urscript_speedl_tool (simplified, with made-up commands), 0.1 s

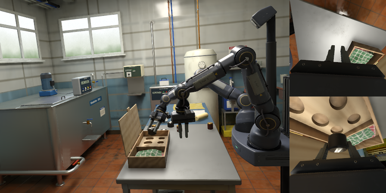R 10 449 1486, -49 77 -42, 65 0 -76, 56. L 163 381 1128, 0 100 10, -100 0 -4, 18. Base. Camera 1433, -1 15 99, 100 8 0

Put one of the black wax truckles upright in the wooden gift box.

right: speedl(in_tool([-0.088, 0.006, 0.132, -0.09, 0.03, -0.08]), a=5)
right: rq_move(131)
left: speedl(in_tool([0.000, 0.000, 0.000, 0.00, 0.00, 0.00]), a=5)
left: rq_move(214)
set_base([0.000, 0.000, 0.00])
